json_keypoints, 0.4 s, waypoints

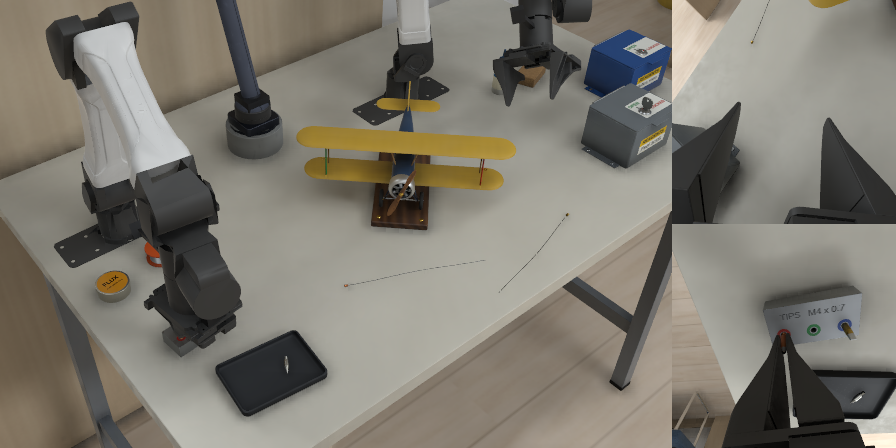R 330 -346 839, 1 0 -100, -12 99 0, 5. L 307 360 909, 58 -45 -68, -81 -41 -42, 75. Camera 1027 -638 1665, -58 47 -66, 63 78 0
{"right": {"points": [329.3, -346.2, 958.6, 331.8, -359.1, 838.6, 328.6, -333.8, 838.5]}, "left": {"points": [237.6, 414.0, 989.9, 269.0, 340.4, 888.6, 345.8, 379.4, 928.7]}}

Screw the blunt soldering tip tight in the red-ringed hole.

{"right": {"points": [331.6, -347.3, 958.6, 323.8, -357.2, 838.6, 339.8, -338.1, 838.6]}}
